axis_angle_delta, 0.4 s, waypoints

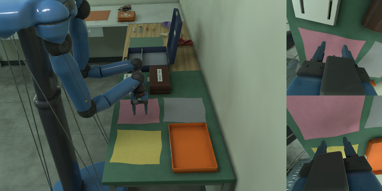R 373 33 80, 1 0 -100, 100 2 1, 56. L 357 249 51, 0 0 -100, 100 2 0, 56. Base. Camera 453 -1263 1070, -4 83 -56, 100 1 -5

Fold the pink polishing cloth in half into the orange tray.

right position: -1.3 1.4 -4.7; rotation: 0.90 0.44 0.02 0.3
left position: -0.1 0.0 -2.7; rotation: 0.66 0.39 -0.64 0.2
base: 0.0 0.0 0.0
